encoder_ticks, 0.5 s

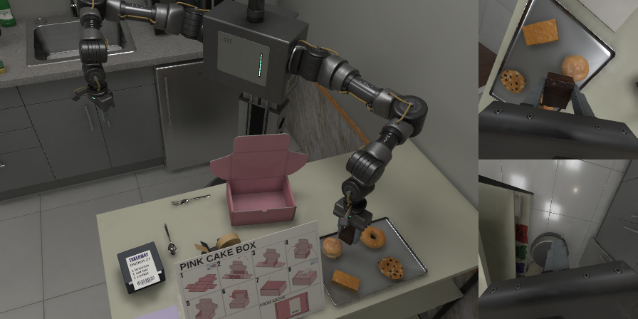R joints 114 53 -122 108 -74 10 -22, 482 -400 173, 0 0 -100, -26 -97 0, 0. L joints 101 73 -114 95 -74 -7 -86, 451 594 105, 10 14 -99, -29 -94 -16, 48. Torso joints 792. Base. Camera 1293 602 1194, -62 -32 -71, -49 87 5
3344,2647,665,3278,1204,2163,1794,0,3199,2881,749,3125,1206,1965,1069,48,792,0,0,2048

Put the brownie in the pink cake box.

3349,2646,666,3275,1200,2168,1792,0,3275,2793,684,3408,1161,1949,1753,44,788,0,0,2048
